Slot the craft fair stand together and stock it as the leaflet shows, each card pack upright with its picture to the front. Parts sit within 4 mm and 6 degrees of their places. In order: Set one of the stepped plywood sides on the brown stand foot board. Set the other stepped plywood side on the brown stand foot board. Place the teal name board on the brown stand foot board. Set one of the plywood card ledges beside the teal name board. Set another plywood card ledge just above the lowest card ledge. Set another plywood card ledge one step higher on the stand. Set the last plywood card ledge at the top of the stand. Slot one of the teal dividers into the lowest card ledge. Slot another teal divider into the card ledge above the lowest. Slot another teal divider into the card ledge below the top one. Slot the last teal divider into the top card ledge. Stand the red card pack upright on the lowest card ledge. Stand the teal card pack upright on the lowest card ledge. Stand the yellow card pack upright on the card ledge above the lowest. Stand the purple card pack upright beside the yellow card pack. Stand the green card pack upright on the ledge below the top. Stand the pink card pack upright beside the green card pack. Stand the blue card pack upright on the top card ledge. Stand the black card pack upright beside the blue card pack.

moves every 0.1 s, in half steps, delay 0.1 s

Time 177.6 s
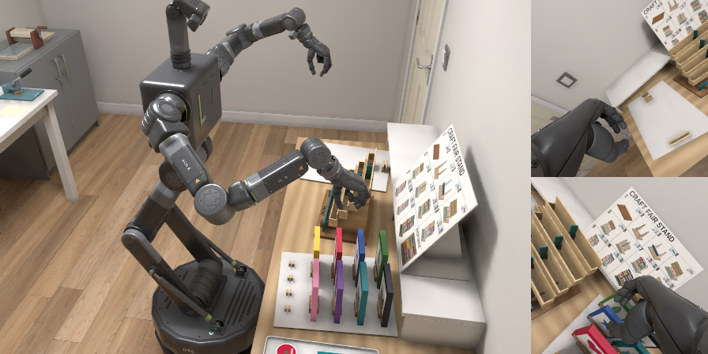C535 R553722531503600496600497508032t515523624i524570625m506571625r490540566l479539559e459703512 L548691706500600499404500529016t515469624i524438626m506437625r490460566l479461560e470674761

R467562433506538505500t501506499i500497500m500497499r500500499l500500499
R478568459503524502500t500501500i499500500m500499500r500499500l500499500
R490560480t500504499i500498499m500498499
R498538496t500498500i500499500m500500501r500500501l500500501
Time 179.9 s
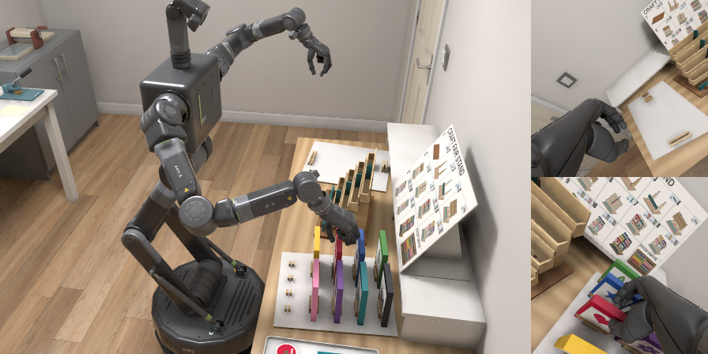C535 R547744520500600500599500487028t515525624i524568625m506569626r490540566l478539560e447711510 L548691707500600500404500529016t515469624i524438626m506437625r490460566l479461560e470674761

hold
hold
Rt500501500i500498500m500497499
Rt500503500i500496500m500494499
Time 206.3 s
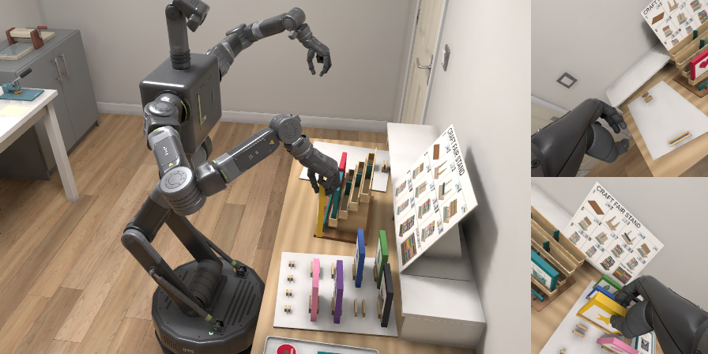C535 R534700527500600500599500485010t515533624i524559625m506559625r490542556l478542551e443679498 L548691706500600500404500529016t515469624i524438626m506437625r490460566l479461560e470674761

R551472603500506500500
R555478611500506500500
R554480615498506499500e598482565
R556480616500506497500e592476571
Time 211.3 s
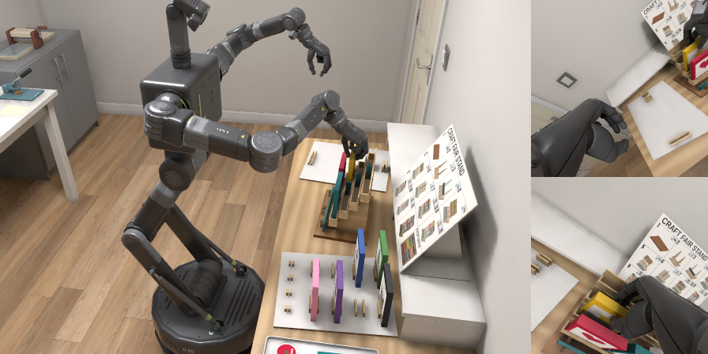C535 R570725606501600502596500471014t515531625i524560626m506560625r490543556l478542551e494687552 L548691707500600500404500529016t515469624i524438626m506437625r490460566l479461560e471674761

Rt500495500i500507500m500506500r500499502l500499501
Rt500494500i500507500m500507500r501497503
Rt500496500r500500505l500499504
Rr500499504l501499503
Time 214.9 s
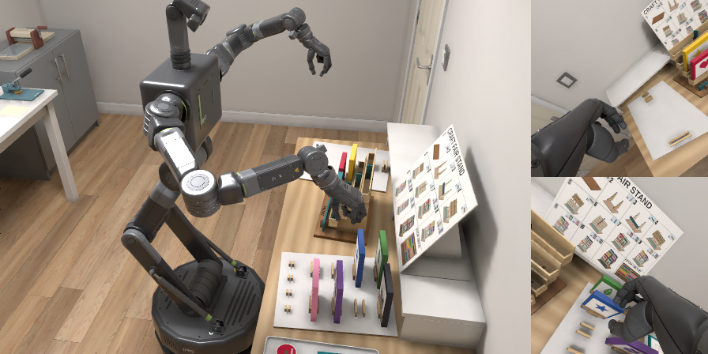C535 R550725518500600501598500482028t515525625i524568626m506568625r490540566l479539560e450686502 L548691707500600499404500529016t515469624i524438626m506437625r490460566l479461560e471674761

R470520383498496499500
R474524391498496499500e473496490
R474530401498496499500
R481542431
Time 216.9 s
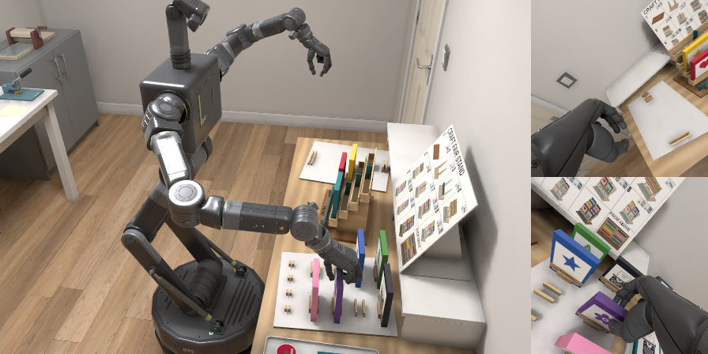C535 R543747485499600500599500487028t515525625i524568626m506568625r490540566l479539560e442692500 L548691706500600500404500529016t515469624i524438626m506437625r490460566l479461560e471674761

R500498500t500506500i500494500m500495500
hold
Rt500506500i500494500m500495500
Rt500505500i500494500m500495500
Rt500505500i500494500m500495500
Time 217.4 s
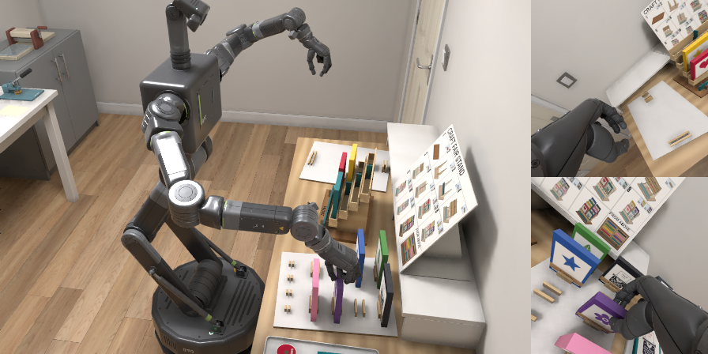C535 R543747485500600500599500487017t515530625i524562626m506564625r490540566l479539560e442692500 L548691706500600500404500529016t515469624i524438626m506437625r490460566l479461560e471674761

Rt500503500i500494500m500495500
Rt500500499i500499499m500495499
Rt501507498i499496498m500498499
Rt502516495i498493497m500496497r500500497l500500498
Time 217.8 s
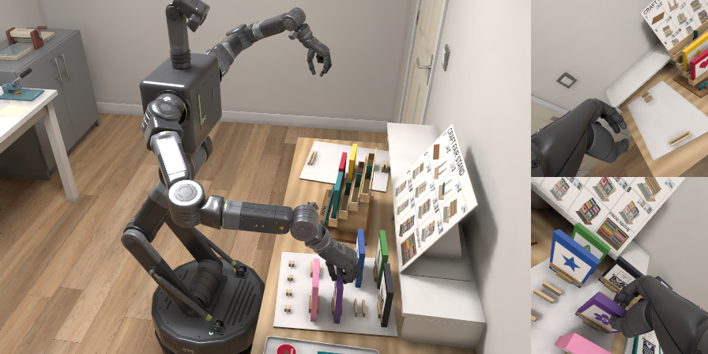C535 R543747485500600500599500487013t515531625i524559626m506559626r490540566l479539560e442692500 L548691706500600500404500529016t515469624i524438626m506437625r490460566l479461560e471674761

Rt502522493i498490497m500494497l501500497
Rt502522493m499492497r500500497
Rt502520493i498489496m499492496r500500497l501501497
Rr500500497
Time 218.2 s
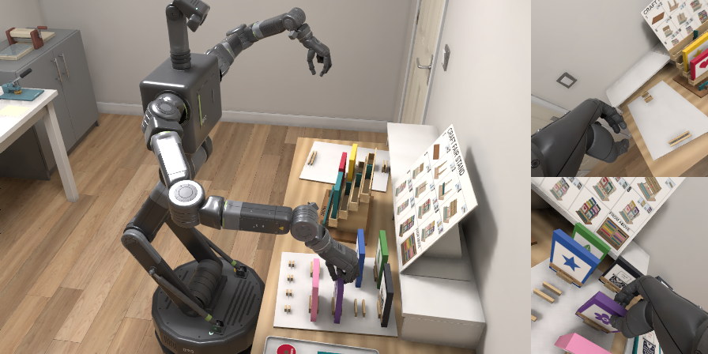C535 R543747485500600500599500487010t515533624i524559626m507559625r490540563l479539557e442692500 L548691706500600500404500529016t515469624i524438626m506437625r490460566l479461560e471674761

Rl500500498
Rr500500497l500500498
hold
Rr500501497l500501498
hold
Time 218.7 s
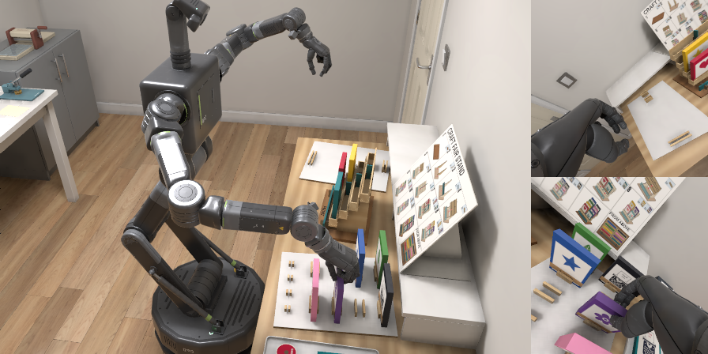C535 R543747485500600500599500487010t515533624i524559626m506559625r490540559l479540553e442692500 L548691706500600500404500529016t515469624i524438626m506437625r490460566l479461560e471674761

R500498500
Rr500501499l500501499
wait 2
R499480502r499501499l500501499
R499462502
R501438506
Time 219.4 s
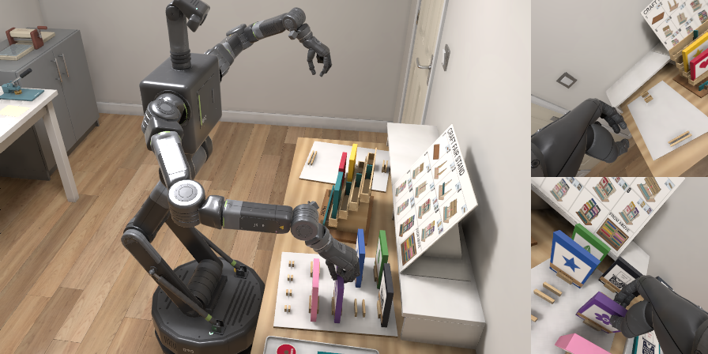C535 R543745485499600500599500487010t515533624i524559626m506559625r490542557l478542551e443692500 L548691706500600500404500529016t515469624i524438626m506437625r490460566l479461560e471674761

R502428514
R507420538500502500500
R512422558500504500500
R516432579501504498500e516472499
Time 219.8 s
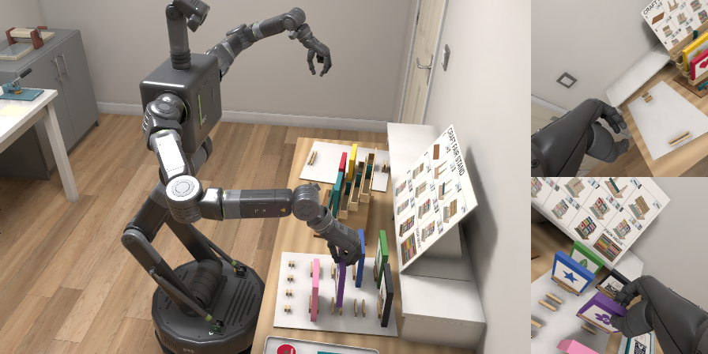C535 R544731490500600500599500486010t515533624i524559626m506559625r490542556l478542551e442688499 L548691706500600500404500529016t515469624i524438626m506437625r490460566l479461560e471674761

R519440589501504498500
R522446601500504500500
R525444611500506500500
R525444613500506500500
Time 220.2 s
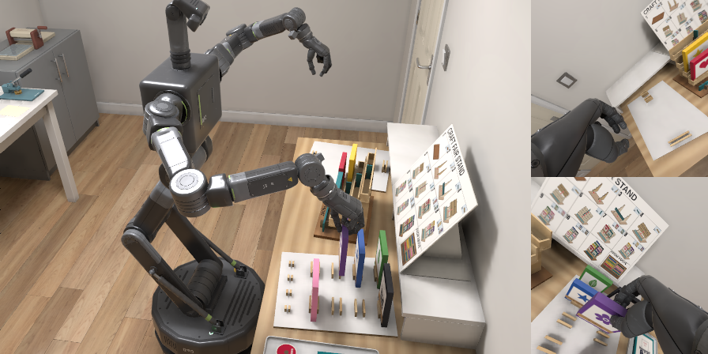C535 R548720508500600500599500483010t515533624i524559626m506559625r490542556l478542551e446683499 L548691706500600500404500529016t515469624i524438626m506437625r490460566l479461560e471674761

R524444615500506500500
R523442617501504498500
R523442617501504498500e568472536
R524444615500506500500
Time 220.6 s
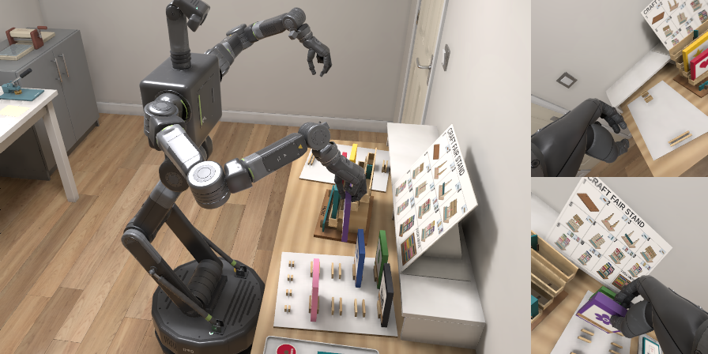C535 R553709532501600500598499479010t515533624i524559626m506559625r490542556l478542551e457681504 L549691707500600500404500529016t515469624i524438626m506437625r490460566l479461560e471674761

R524444612500506500500
R524446612500506500500
R522446608
R521454603500504500500
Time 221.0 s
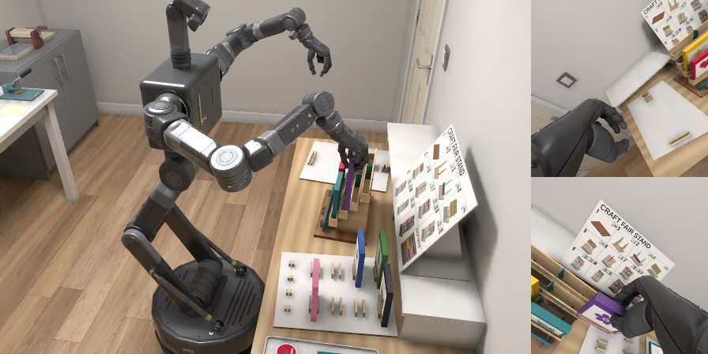C535 R558698555501600500597499475010t515533624i524559626m506559625r490542556l478542551e471675514 L549691707500600500404500529016t515469624i524438626m506437625r490460566l479461560e471674761

R517466595501504498500e556474562
R514502578501504498500e540490547 Le500502500
R510540557501504498500
R504562528
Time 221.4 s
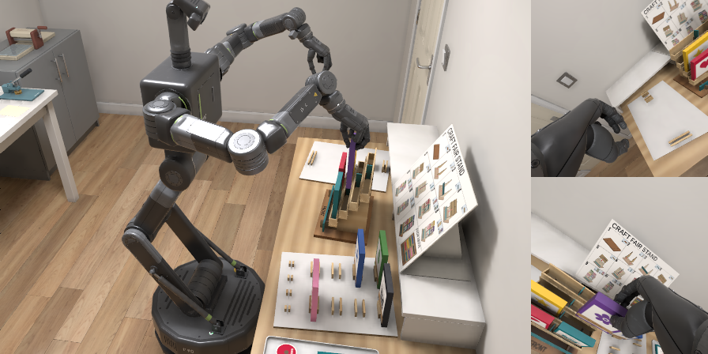C535 R561695573502600500596498473010t515533624i524559626m506559625r490542556l478542551e482670525 L549691707500600500404500529016t515469624i524438626m506437625r490460566l479461560e471673761

R500552510
R497532498
hold
hold
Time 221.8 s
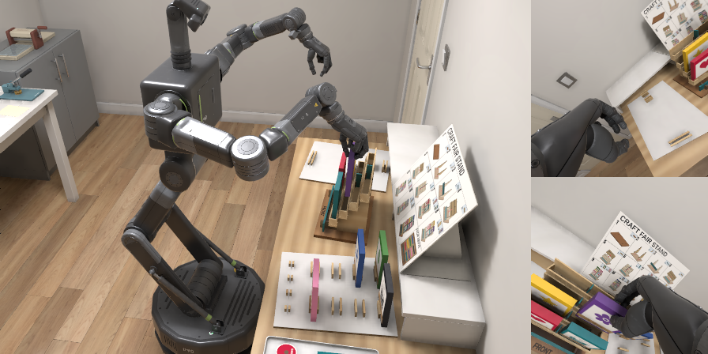C535 R562704575502600500596498472010t515533624i524559626m506559625r490542556l478542551e483676527 L549691706500600500404500529016t515469624i524438626m506437625r490460566l479461560e471674761

hold
hold
hold
hold
R496498495
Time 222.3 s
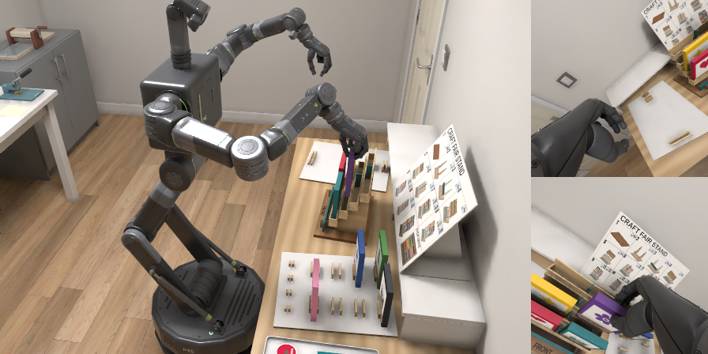C535 R562704575502600500596498472010t515533624i524559626m506559625r490542556l478542551e483676527 L549691707500600499404500529016t515469624i524438626m506437625r490460566l479461560e471674761

hold
hold
hold
R490506503502502501500
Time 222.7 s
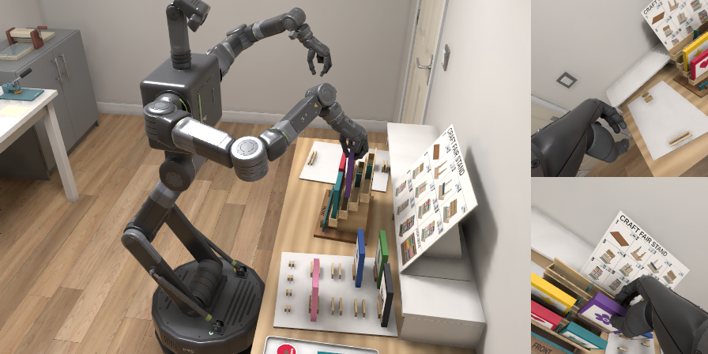C535 R562704575502600500596498472010t515533624i524559626m506559625r490542556l478542551e482676527 L549691707500600500404500529016t515469624i524438626m506437625r490460566l479461560e471674761

R486518505502504501500
R488528503
R493532500
R500536497
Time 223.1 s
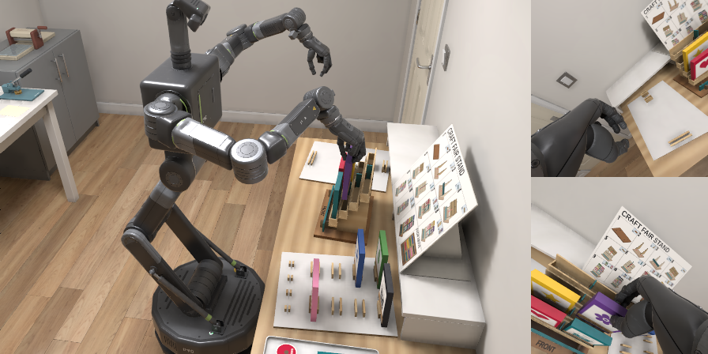C535 R560709575501600501595499470010t515533624i524559626m506559625r490542556l478542551e482678526 L549691707500600500404500529016t515469624i524438626m506437625r490460566l479461560e471674761

R502536497
R504532498
R502528497
R500524497
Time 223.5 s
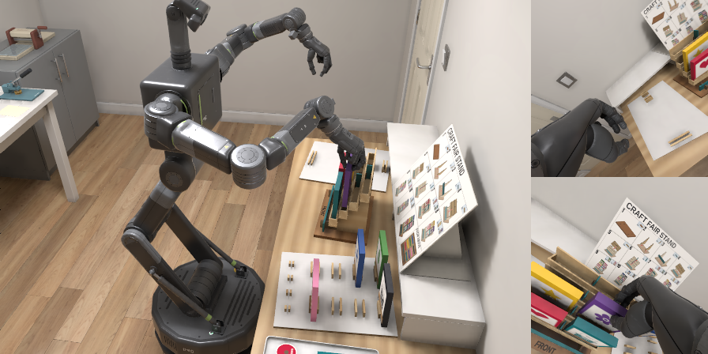C535 R561716575501600501595499470010t515533624i524559626m506559625r490542556l478542551e482682526 L549691707500600500404500529016t515469624i524438626m506437625r490460566l479461560e471674761

R497522498e497506498
R496512499
hold
hold
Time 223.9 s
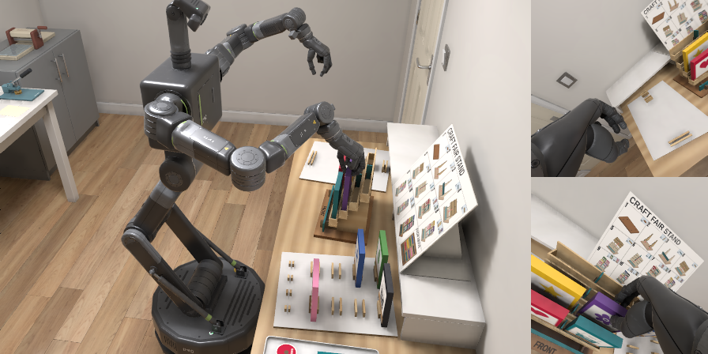C535 R561720575501600501595499470010t515533624i524559626m506559625r490542556l478542551e481684526 L549691707500600500404500529016t515469624i524438626m506437625r490460566l479461560e471674761

R496504499
R496512499
R496520499
R497522498501502498500t502515495i498492497m500494498
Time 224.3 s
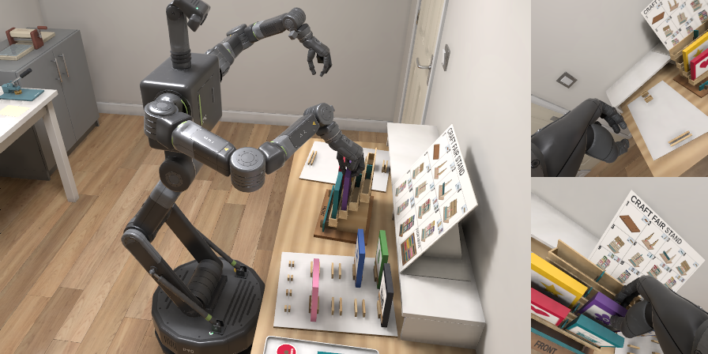C535 R561722575501600501595499470010t515533624i524559626m506559625r490542556l478542551e481684526 L549691707500600500404500529016t515469624i524438626m506437625r490460566l479461560e471674761

R497514498t500505499i499497499m500498499
Rt500499500i500501500m500501500
Rt500499500i500501500m500501500
Rt500498500i500502500m500502500
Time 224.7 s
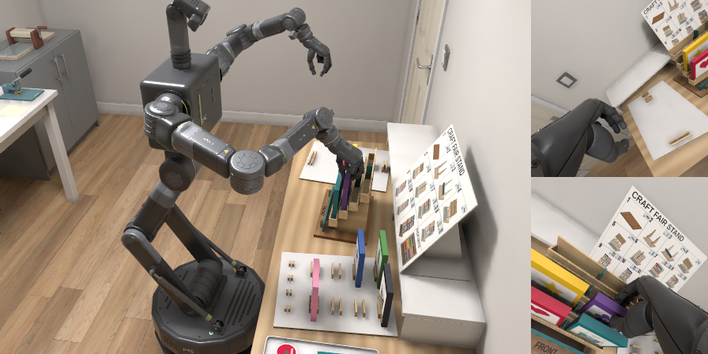C535 R561724575502600501595498469013t514532625i524560626m506561625r490542556l478542551e480686526 L549691707500600500404500529016t515469624i524438626m506437625r490460566l479461560e471674761

Rt500498500i500502500m500502500
Rt500495500i500507500m500506500r500499501l500499501
Rt501494500i500507500m500506500r501497503l500500503
Rt501496500r500499506l500499504
Rr500499505l501498506
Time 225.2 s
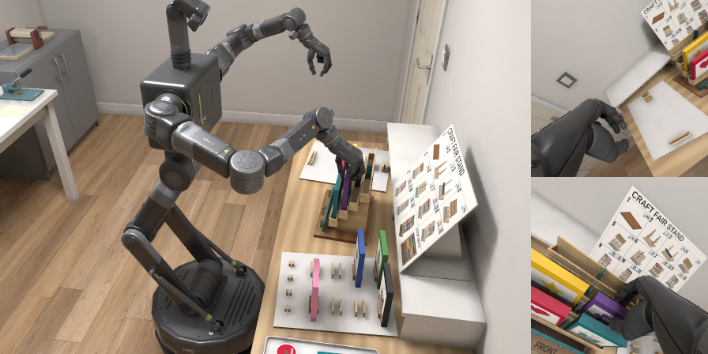C535 R561724575502600501595499469024t514527625i524566626m506566625r490541557l478542552e480686526 L549691707500600500404500529016t515469624i524438626m506437625r490460566l479461560e471674761

Rm500501500l501498503
Rr500500502l500499502
Rr500500502l500500502
Rr500500502
Rr500500502
Rr500500502
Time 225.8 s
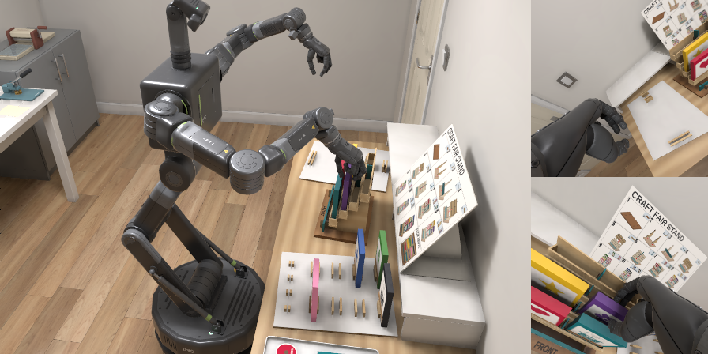C535 R561724575502600501595499469028t515525625i524568626m506568625r490540564l478540559e480686526 L549691707500600500404500529016t515469624i524438626m506437625r490460566l479461560e471674761

Rl501499501
hold
R498486499
R498464499
R503446482500498500500
R511438456500496500500
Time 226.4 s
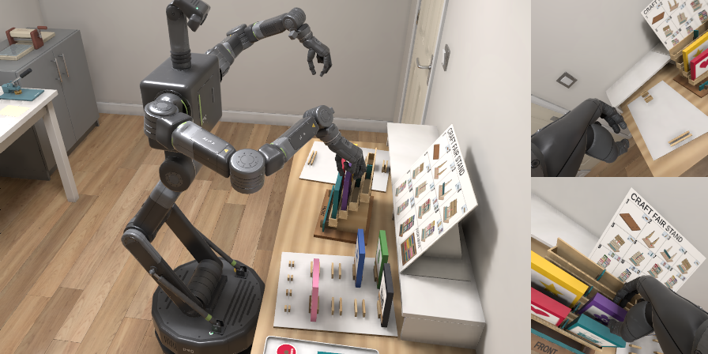C535 R561722575502600501595499469028t515525625i524568626m506568625r490540566l479539560e481685526 L549691707500600500404500529016t515469624i524438626m506437625r490460566l479461560e471674761

R519454427499494502500
R524482411499492502500
R529512397500492500500e476498472
R532530387500490500500
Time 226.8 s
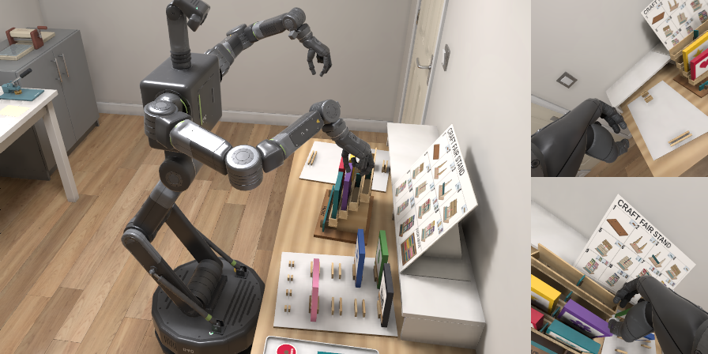C535 R565713563501600500596499473028t515525625i524568626m506568625r490540566l479539560e478681522 L548691707500600499404500529016t515469624i524438626m506437625r490460566l479461560e471674761

R534538381500490500500
R534540381500490500500
R533540385500490500500
R531538391500492500500
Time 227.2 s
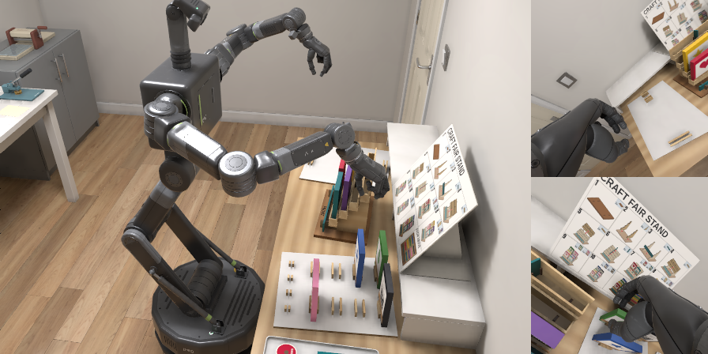C535 R572720541500600501598500480028t515525625i524568626m506568625r490540566l479539560e474683518 L549691706500600500404500529016t515469624i524438626m506437625r490460566l479461560e471674761

R528540401498492499500
R525548409498492499500
R518554429498494499500
R510560460
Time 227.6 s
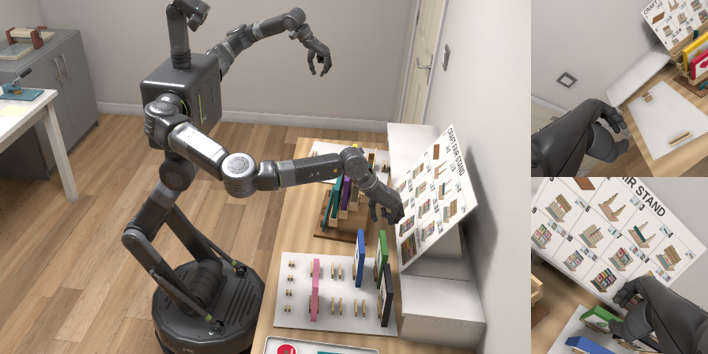C535 R578729521499600501599501486028t515525625i524568626m506568625r490540566l479539560e476685521 L549691707500600500404500529016t515469624i524438626m506437625r490460566l479461560e471674761

R501548488
R497526500
hold
hold
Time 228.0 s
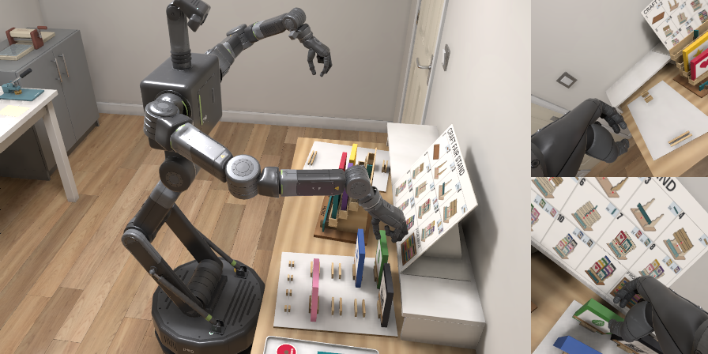C535 R580738516499600500599501487028t515525625i524568626m506568625r490540566l479539560e478689524 L549691707500600500404500529016t515469624i524438626m506437625r490460566l479461560e471674761

R498498499
hold
hold
R497508500
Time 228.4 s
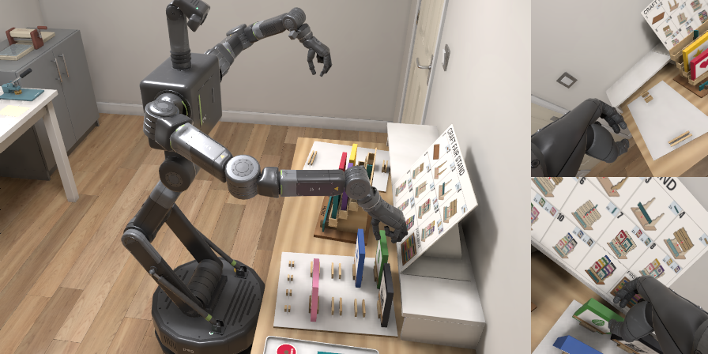C535 R580738516500600500599500487028t515525625i524568626m506568625r490540566l479539560e478689524 L549691707500600499404500529016t515469624i524438626m506437625r490460566l479461560e471674761

R497520500
R496528499500498500500
R497528498
R497526500
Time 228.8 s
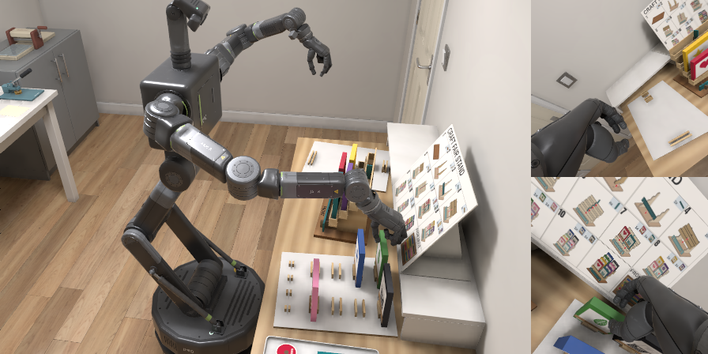C535 R580742516500600500599500487028t515525625i524568626m506568625r490540566l479539560e478690524 L549691707500600500404500529016t515469624i524438626m506437625r490460566l479461560e471674761

R497524500
R498514499
hold
hold
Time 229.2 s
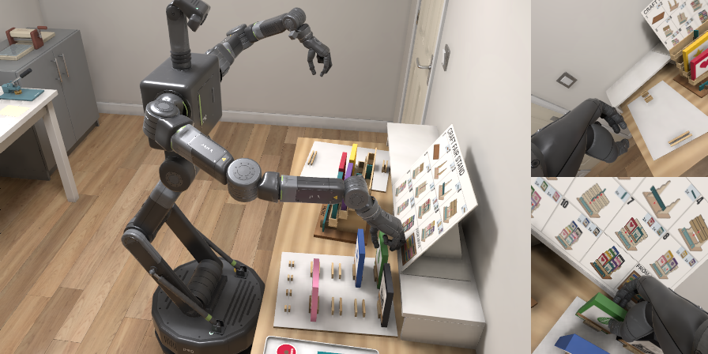C535 R580747516499600500599501488028t515525625i524568626m506568625r490540566l479539560e478693526 L549691707500600500404500529016t515469624i524438626m506437625r490460566l479461560e471674761

Rt500504500i500495500m500497500
Rt500506500i500493500m500495500
Rt500506500i500493500m500495500
Rt500506500i500493500m500495500
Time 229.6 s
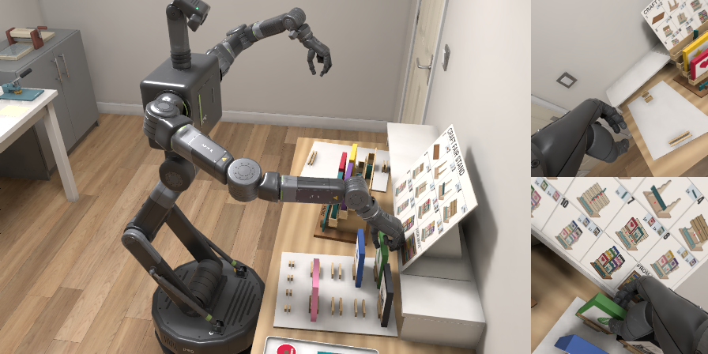C535 R580747516500600500599500488022t515528625i524565626m506566625r490540566l479539560e478693526 L549691707500600500404500529016t515469624i524438626m506437625r490460566l479461560e471674761

Rt500506500i500493500m500495500
Rt500501499m500495500
Ri500498499m500495500
Rt500501499m500495500
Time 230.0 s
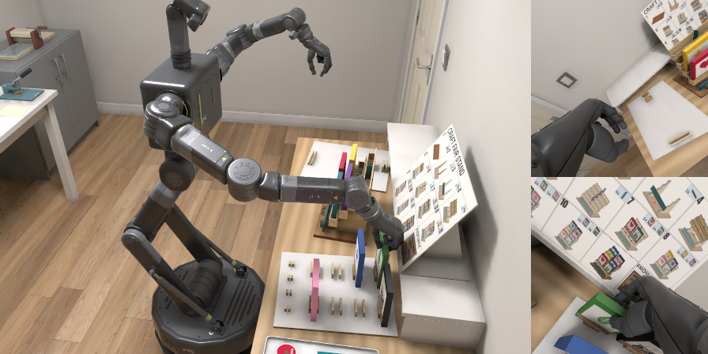C535 R580747516500600500599500488013t515531625i524559627m506560626r490540566l479539560e479693526 L549691707500600499404500529016t515469624i524438626m506437625r490460566l479461560e471674761

Rt500504499i499495498m500500499
Rt501512497i499492498m500498498r500500499l500500499
Rt502519495i498489497m500495497r500500497l500500497
Rt502522493i498489496m499492496l501500497
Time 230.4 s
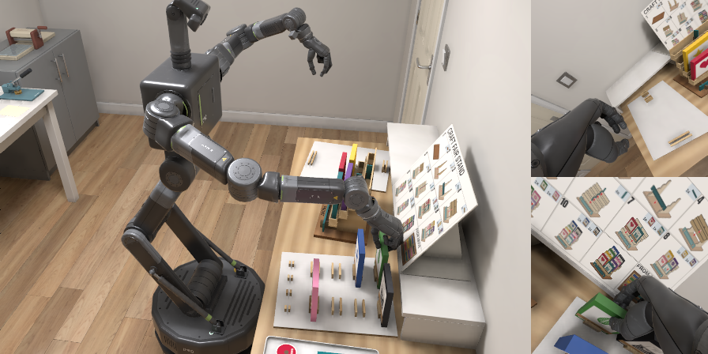C535 R580747516500600500599500488012t515530625i524557626m506558625r490540566l479539559e478693526 L549691707500600500404500529016t515469624i524438626m506437625r490460566l479461560e471674761

Ri497488496r500500497
Rr500500497l501501497
hold
Rr500500497
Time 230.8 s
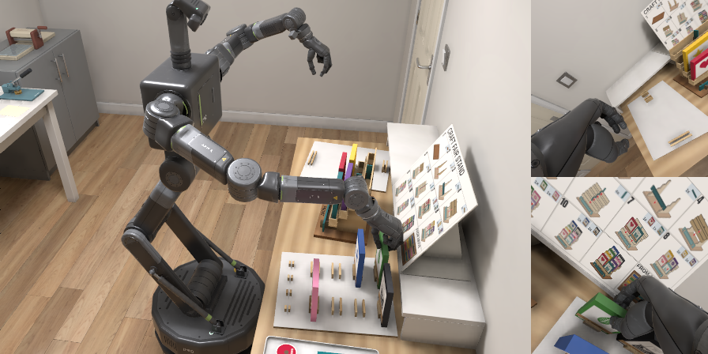C535 R580747516500600500599500488010t515532625i524557626m506558625r490540562l479539556e478693526 L549691707500600500404500529016t515469624i524438626m506437625r490460566l479461560e471674761

Rr500501497l500500498
hold
R496488499r500501497l500500498e498490493
R496472499e496482489
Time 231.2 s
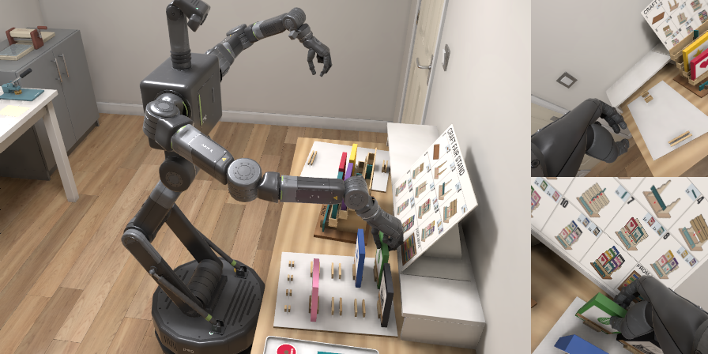C535 R580747516500600500599500488010t515532625i524557626m506558625r490541558l479540553e478693526 L549691707500600500404500529016t515469624i524438626m506437625r490460566l479461560e471674761

R498448499
R498430499r500501499l500501499
R498406499
R496384499
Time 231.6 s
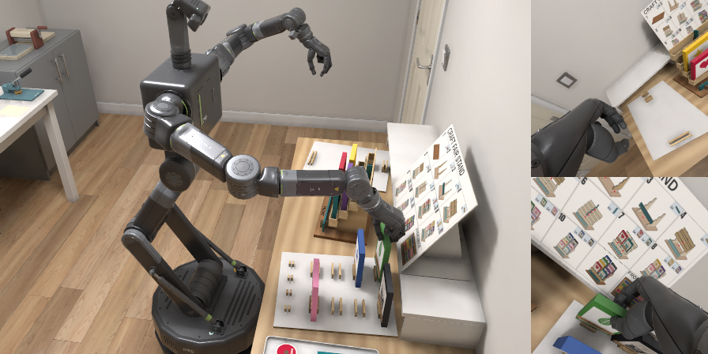C535 R580737516500600500599500488010t514532625i524557626m506558625r490541557l479541552e478688523 L549691707500600500404500529016t515469624i524438626m506437625r490460566l479461560e471674761

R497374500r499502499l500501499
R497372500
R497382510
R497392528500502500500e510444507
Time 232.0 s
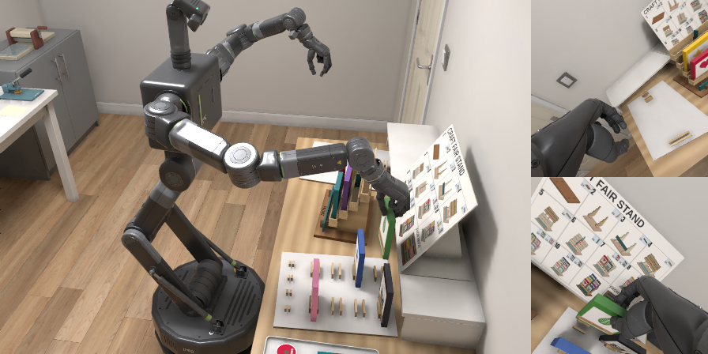C535 R580712516500600500599500487010t514532625i524557626m506558625r490543556l478542551e479678522 L549691707500600500404500529016t515469624i524438626m506437625r490460566l479461560e471674761

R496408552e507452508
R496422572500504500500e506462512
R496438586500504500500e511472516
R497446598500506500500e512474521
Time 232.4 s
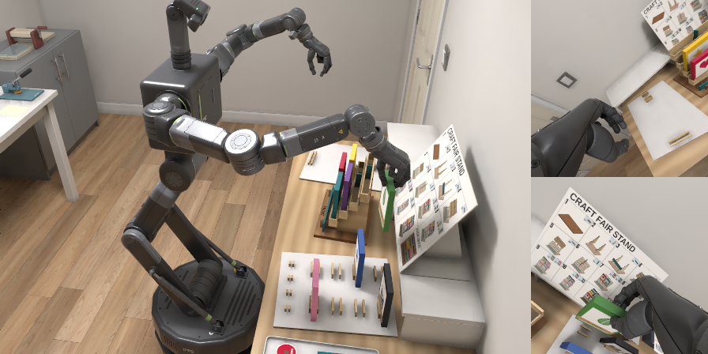C535 R580695527500600500599500485005t515535624i524555626m505556624r490543556l478542551e480669523 L549691707500600500404500529016t515469624i524438626m506437625r490460566l479461560e471674761

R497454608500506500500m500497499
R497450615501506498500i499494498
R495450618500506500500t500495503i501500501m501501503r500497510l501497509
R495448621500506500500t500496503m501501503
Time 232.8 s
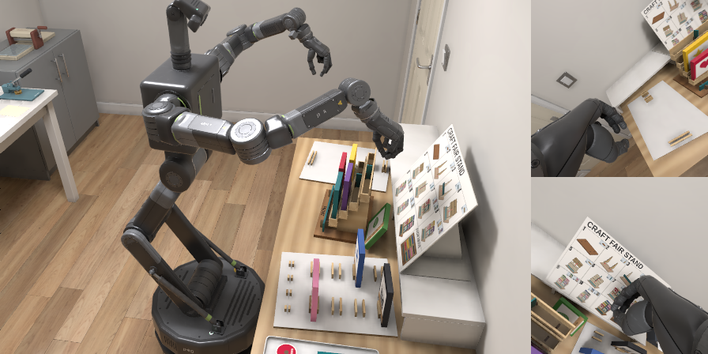C535 R579686549501600500598499481000t515544621i523551625m505552622r490543556l478542551e483664529 L549691707500600500404500529016t515469624i524438626m506437625r490460566l479461560e471674761

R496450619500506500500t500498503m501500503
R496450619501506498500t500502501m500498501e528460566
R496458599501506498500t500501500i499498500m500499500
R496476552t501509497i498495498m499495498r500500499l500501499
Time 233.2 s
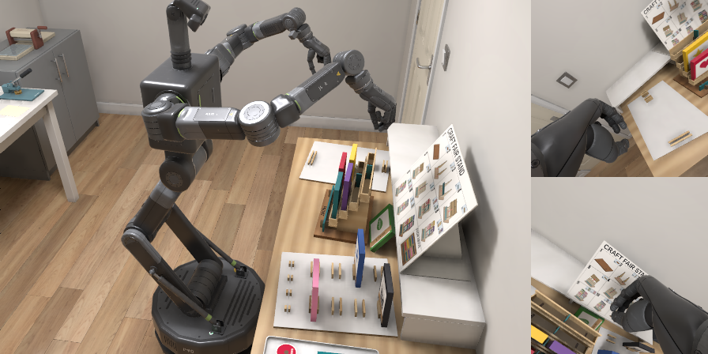C535 R579676574501600500597499477000t515541625i524551626m506552626r490540566l479539559e489657540 L549691707500600500404500529016t515469624i524438626m506437625r490460566l479461560e471674761

Rt502516494i498492497m499492496r500500497l501500497
Rt502518493i498491496m499491495l501500497
Rt501508497i499496498m500497498r500500497l501501497
Rt501502499i499499499m501499499r500500497l501501497
